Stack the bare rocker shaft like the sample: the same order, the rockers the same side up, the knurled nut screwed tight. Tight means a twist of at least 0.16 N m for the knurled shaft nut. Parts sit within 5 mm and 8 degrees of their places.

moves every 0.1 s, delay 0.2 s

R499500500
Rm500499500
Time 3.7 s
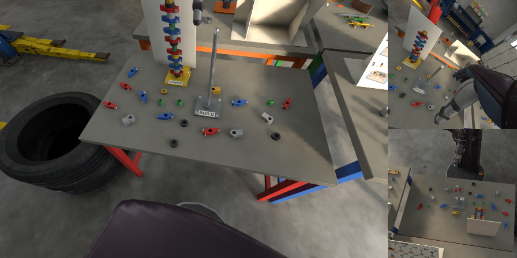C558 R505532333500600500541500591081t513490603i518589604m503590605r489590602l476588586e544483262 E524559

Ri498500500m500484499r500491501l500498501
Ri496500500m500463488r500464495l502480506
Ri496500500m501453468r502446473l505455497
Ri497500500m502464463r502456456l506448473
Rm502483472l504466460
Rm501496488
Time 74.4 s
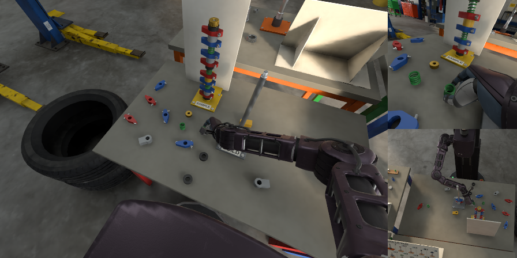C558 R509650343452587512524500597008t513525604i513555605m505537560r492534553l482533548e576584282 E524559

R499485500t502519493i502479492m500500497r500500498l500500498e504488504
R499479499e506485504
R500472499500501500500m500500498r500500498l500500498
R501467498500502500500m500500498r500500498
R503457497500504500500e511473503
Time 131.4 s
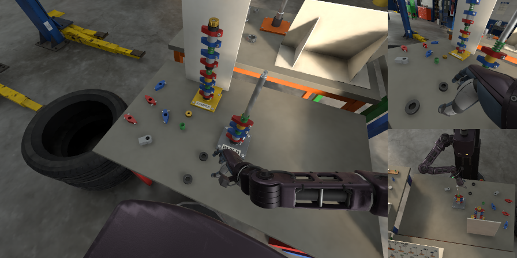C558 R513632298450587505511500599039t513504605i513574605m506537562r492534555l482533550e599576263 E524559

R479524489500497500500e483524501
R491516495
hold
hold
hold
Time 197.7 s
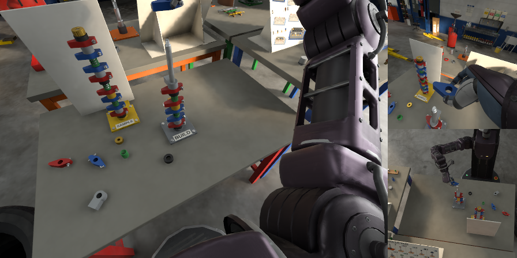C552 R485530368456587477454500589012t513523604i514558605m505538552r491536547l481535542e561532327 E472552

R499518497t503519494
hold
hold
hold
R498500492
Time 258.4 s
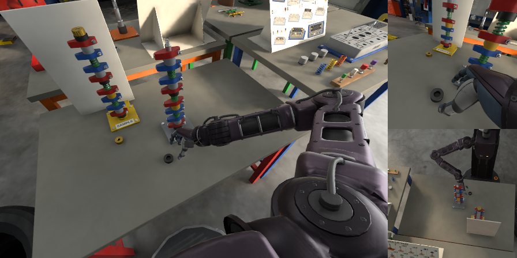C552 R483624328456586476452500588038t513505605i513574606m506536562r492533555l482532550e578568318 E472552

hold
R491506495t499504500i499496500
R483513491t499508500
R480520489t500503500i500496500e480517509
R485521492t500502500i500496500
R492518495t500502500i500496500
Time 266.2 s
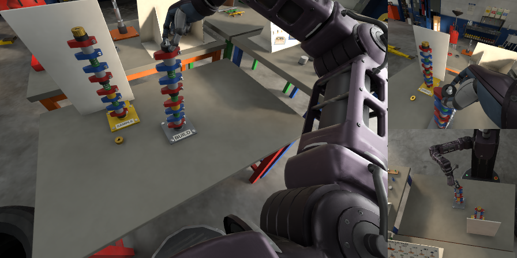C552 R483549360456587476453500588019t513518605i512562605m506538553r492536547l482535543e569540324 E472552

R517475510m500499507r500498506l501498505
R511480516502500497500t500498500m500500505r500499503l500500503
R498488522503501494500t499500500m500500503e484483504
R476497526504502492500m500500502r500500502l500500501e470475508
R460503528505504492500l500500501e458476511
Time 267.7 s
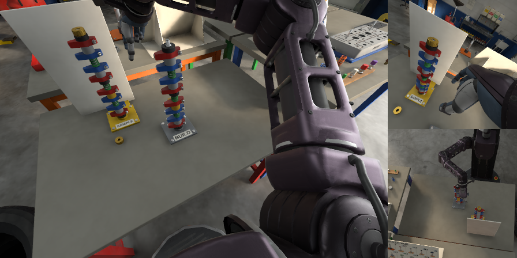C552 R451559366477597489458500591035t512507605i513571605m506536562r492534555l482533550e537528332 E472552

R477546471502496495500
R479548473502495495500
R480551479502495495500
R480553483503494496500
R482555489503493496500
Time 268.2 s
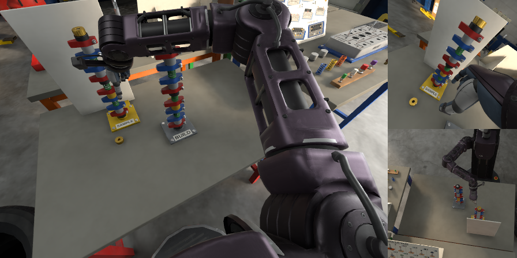C552 R440581351485598492453500589035t512507605i513571605m506536562r492534555l482533550e526534333 E472552

R483556493503492495500
R485556497504492494500
R487555499505493494500
R491546500504494495500
R495535501504495496500
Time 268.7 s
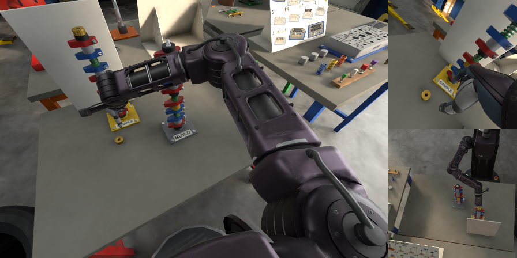C552 R432608347494600495443501582035t512507605i513571605m506536562r492534555l482533550e514548333 E472552

R498518500
R499507499
hold
hold
hold
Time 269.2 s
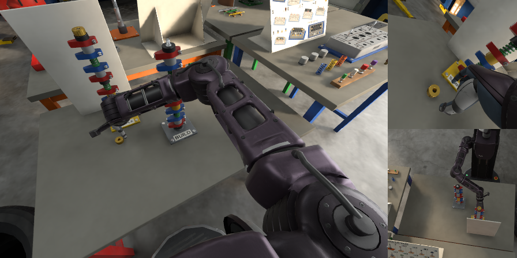C552 R429623347500600500438500578035t512507605i513571605m506536562r492534555l482533550e509557332 E472552

hold
hold
R500498500
Re499495500
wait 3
R495506494t500504500i500494500
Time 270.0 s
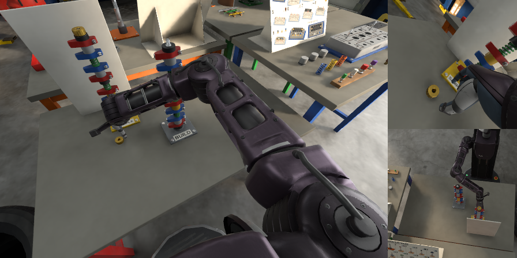C552 R429623348500600500438500578035t512507605i513571605m506536562r492534555l482533550e508556332 E472552

R490512490
R488519488t500504500i500494500
R490521491t500504500i500496500
R495519494t500504500
R498513498t500504500
R500506499t500501500i500498500
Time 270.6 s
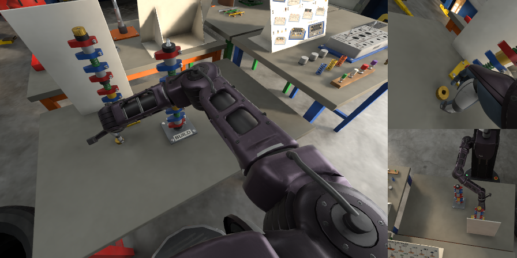C552 R426630344500600500438500578027t513511605i513565605m506536562r492534555l482533550e504561330 E472552

Rt501508499i501491499m500500499r500500499l500500499
Rt500504500i500496500m499500500r499500500
Rt500501500i500502500l499500500
Rr500500501l500500501
Rt500504500i500496500
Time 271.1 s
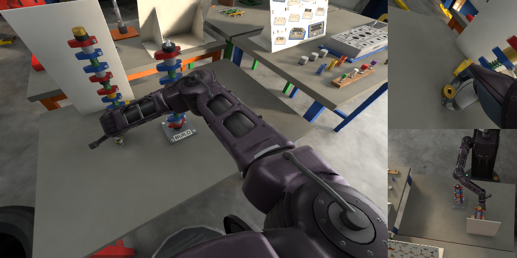C552 R425633344500600500438500578017t513518604i513558605m505536562r492534555l482533550e503563329 E472552

Ri500496500
Rt500505500
Rt499500500i500498500
Rt500506499i500494499r500500499l500500499
Rt501512497i501488497m501500498r500500497l500500498
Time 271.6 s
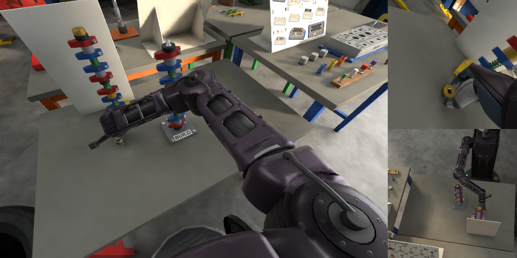C552 R425633344500600500438500578015t513520605i513559605m505536562r492534556l482533550e503563329 E472552

Rt502517495i502484495m501500497
Rl501500498
R499498499t501516495i502484495m500500497r500500498l501501498
R499494498m500500497r500500498
R499488499r500500498l500500498
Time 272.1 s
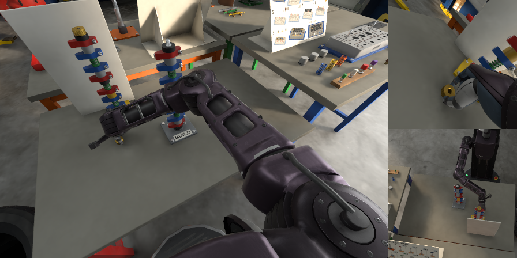C552 R425633344500600500438500578012t513522604i513557605m506536559r492534553l482533548e503563329 E472552

R499481499m500500497r500500498l500500498
R500474499500499499500e503483503
R502470498500498499500m500500498r500500498l500500498e506479504
R507462499500496500500e512472507
R513453499500493500500m500501499r500501498l500500498
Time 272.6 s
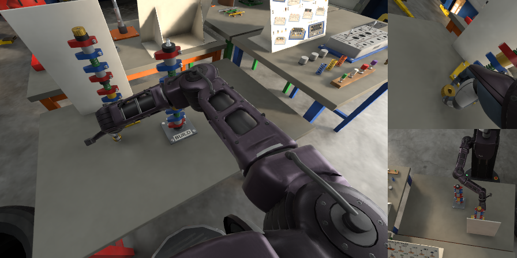C552 R425627344500600500438500578012t513522604i512557605m506536555r492534550l482534545e504559330 E472552

R519445500500491500500
R522443502500490500500
R522442505500490500500e533464503
R520442507500491499500t500516496m500501499r499501499l500501500
R517442509500493499500
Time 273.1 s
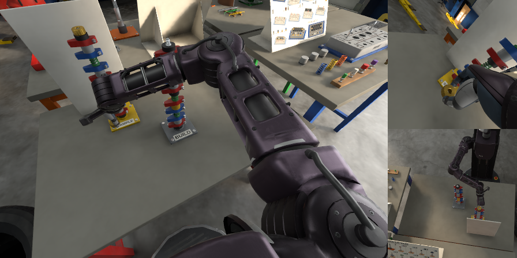C552 R432604344500600500429500571013t513522604i512557605m506537554r492534548l482534543e515544333 E472552

R515441512500495500500
R513441514500496500500
R513442515500497500500e513476494
R515443516500497500500e511476493
R517444517
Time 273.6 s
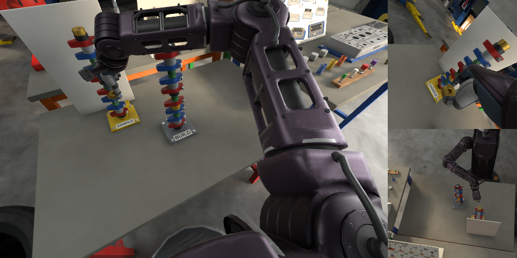C552 R440576350500600500422500562013t512522604i512557605m506538553r491535547l482535543e527531332 E472552

R522447518500499499500
R528450518
R536457517e521485493
R544465517e529484491
R550474515500501500500e536485489
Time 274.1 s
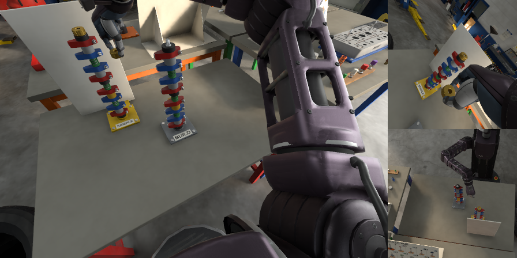C552 R450550359500600500420500560013t512522604i512557605m506538553r491535547l482535543e533521329 E472552

R555483513e541493490
R551493510e539502492
R540502507500499500500
R525505503
hold
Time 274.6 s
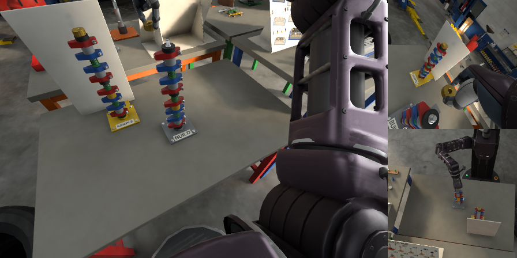C552 R474539366500600500420500560013t512522604i512557605m506538553r491535547l482535543e550517325 E472552

R502500499
hold
hold
R501501491
R503503484
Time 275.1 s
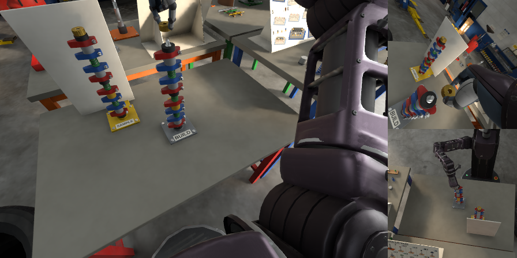C552 R481540367500600500420500560013t512522604i512557605m506538553r491535547l482535543e555519324 E472552

R504503480
R504503481
R501503488
R500504494
R499506498
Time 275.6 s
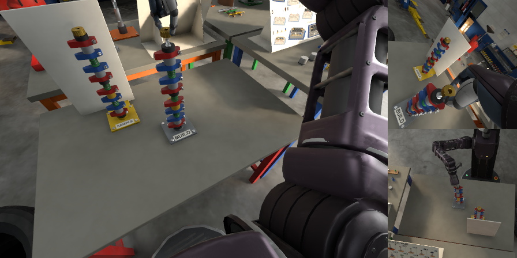C552 R482542361500600500420500560013t512522604i512557605m506538553r491535547l482535543e559520323 E472552

R500508499500503500500
R499506499500521499500e499487494
R499503499500541499500e491468486
R498501499500554500500e480453479
R499500500500554500500e472456480
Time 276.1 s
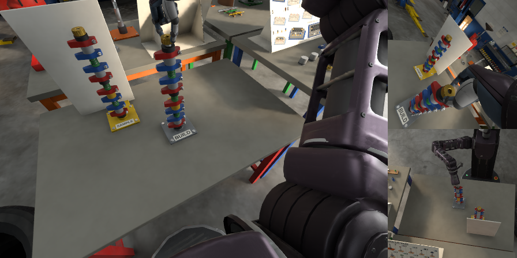C552 R482545360500600500426500567013t513522604i512557605m506538553r491535547l482535543e560519322 E472552

R500500500501537500500
hold
hold
hold
hold
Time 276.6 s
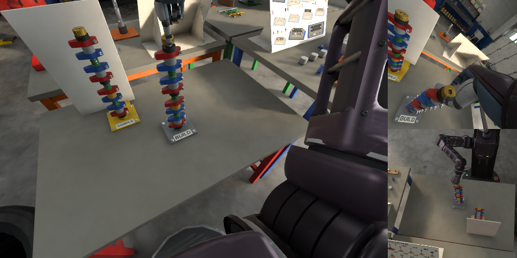C552 R482545360500600500484500599013t511522604i512556605m506538553r491535547l482535543e552504316 E472552

R499501500t501509498i501492498
R499503500500499500500t499500500i500499500
R500504499500498500500t500498500i500502500
R500504498t500496500i500504500
R500502495500498500500i500504500
R501500492500497500500t500497500
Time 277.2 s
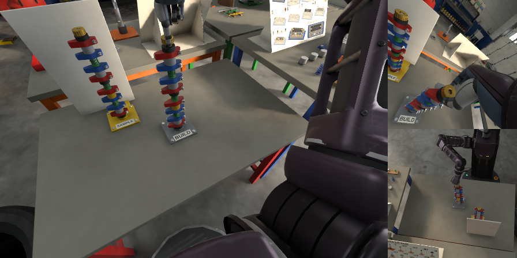C552 R482545360500600500483500598016t511520605i512558605m506538553r491535547l482535543e552504316 E472552

R508499489m500499503r500500501l500500501
R515499492500498500500
R518499503500498500500i500496500r500500501
R515499515i501494500r500500501l500500501
R500500520500498500500t501499500m500500502r500500502l500500501e495503504
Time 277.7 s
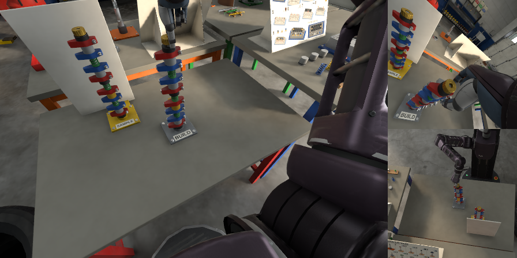C552 R485546357500600500479500598023t511516605i512566605m506537555r491535548l481535544e556505315 E472552

R485500518t501500500i501500500m500500504l501498504
R478499504500498500500i500502500m500500505r501498503l501499504
R480499493500498500500m500500504r500498503
R481499492500498500500t503501500r500499503
R478499496500498500500t507502500l500500501
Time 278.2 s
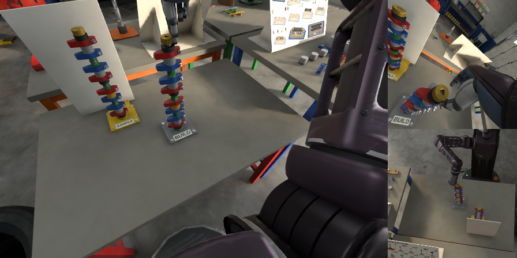C552 R484546364500600500476500597022t510515605i513561605m506537559r491535551l482533547e554506316 E472552

R478500492500498500500t508504500r500500502
R483500483t508509500
R500500478501498500500r500500501
R515499480t500501500m500500501l500500501e521498492
R521499494500498500500t498499500r500500501e522502495
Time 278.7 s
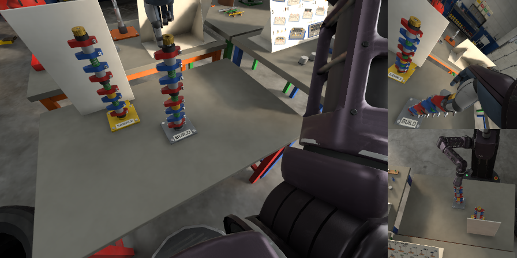C552 R476546360501600500473501596022t514515605i513563605m506537561r492533554l482533549e548504317 E472552

R518499506499498500500e517505498
R519500507499498500500t498499500
R522500502i498496500
R520499506500499500500i499495500
R512499516500498499500i500493500
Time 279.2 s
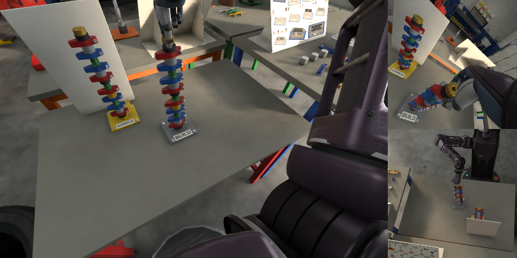C552 R483546358500600500469500595023t513516605i513566606m506537562r492533555l482533550e557506315 E472552

R496500521i500498500
R483501517500498500500i500501500
R479500503501498500500
R481499491501498500500
R481499490
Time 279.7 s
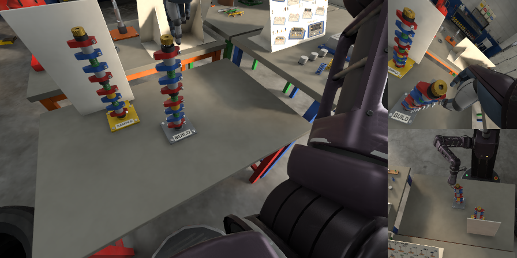C552 R486546364500600499467501594021t513516605i512562606m506537562r492533555l482533550e556508317 E472552

R477499494500498500500t506502500e484493501
R479499490t507505500
R486500481500498500500t508509500
R503500478t504507500
R517499482500498501500t500501500
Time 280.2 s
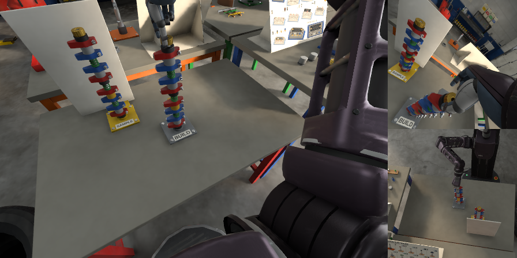C552 R477546362501600500464500593026t512512605i512563606m506537562r492533555l482533550e550506318 E472552

R521499496500498501500t498499500
R517499508500498500500
R518500509500498499500
R521500504i499496499
R519499508500499500500i499495499
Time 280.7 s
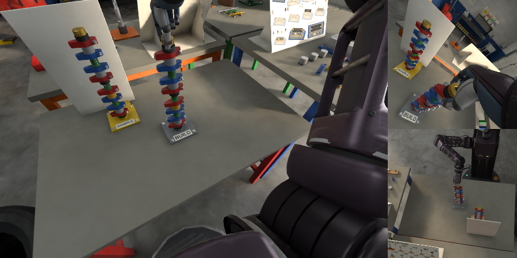C552 R482546357500600500460500592023t513516605i514566606m506537562r492533555l482533550e557507316 E472552

R510499517500499500500i500493499e503504501
R494500520500498499500i500498500
R481500515500498499500
R478500501500498500500i500501500
R482499490501498500500i500501500
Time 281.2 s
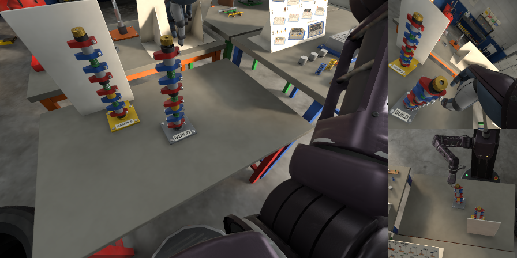C552 R487546363500600500458500591021t513516604i512561605m506537562r492533555l482533550e560510317 E472552

R482499488501498500500
R478499492501498500500t506502500
R480499487t507505500
R488500480500498501500t507509500
R505500478e513497493
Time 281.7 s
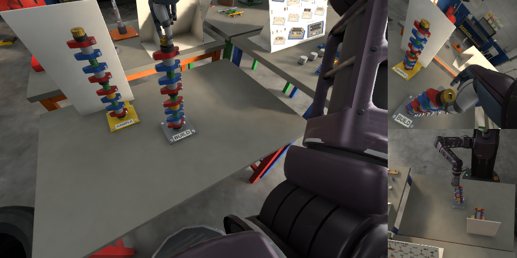C552 R478546362501600500455500589028t508509604i512562605m506537562r492533555l482533550e552508318 E472552

R519499485500498500500t500501500e522501492
R521499498500498500500t498499500
R516499509
R517500511499499499500
R521500507500499499500i499496500
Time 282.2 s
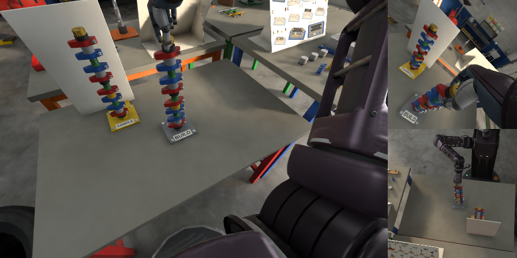C552 R481546355500600501452499588021t514517604i513564605m506537562r492533555l482533550e558508316 E472552

R518500511500498500500i499495500
R508499518500498500500i500493500
R491499519500498500500i500498500
R479500514i500501500
R482500506
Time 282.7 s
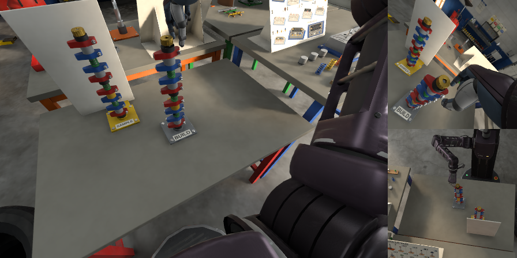C552 R488546362500600500449500586021t513516604i512562606m506537562r492533555l482533550e562512317 E472552

hold
R499499499
hold
Rt502502500
Rt503502500
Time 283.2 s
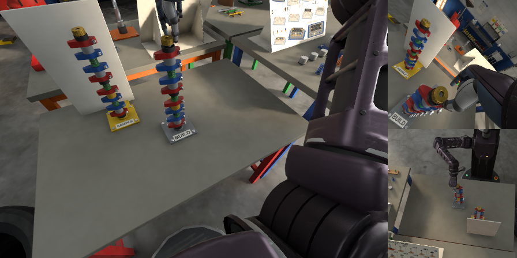C552 R483546366500600500448500586023t511515604i512563606m506537562r492533555l482533550e557511319 E472552

R498500498500499500500t503503500
R495500491e500496497
R491500485500499500500t504503500
R483499486500498500500
R478499490t508503500
R480499486500498500500t509506500
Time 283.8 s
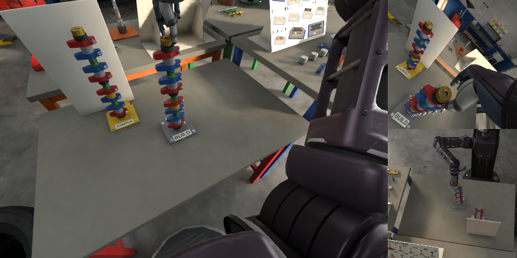C552 R481546363500600500447500585023t508514604i512563606m506537562r492533555l482533550e556510318 E472552

R490500479t507510499
R508500479500498500500t501504500
R521499486500498500500t497499500
R521499500500498500500
R514500511500498500500t497498500e510505499
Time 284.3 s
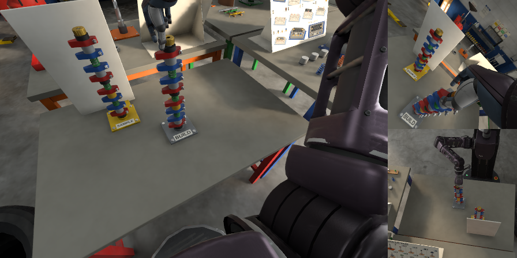C552 R479546355500600500444500583019t516518604i512563606m506537562r492533555l482533550e556508318 E472552

R515501513500498499500
R520500509i499496499
R517499513500499500500i499494499
R506499519500499500500
R489499518500498499500i500498500
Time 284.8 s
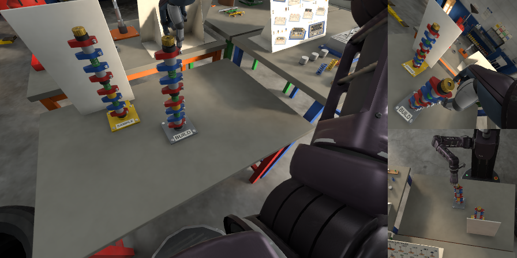C552 R487546359500600500442500581023t513516604i512566605m506537562r492533555l482533550e563512316 E472552

R478500511500498499500i500501500
R479500497500498500500
R485500486501498500500
R485499484
R480499488500498500500t506501500e488492500
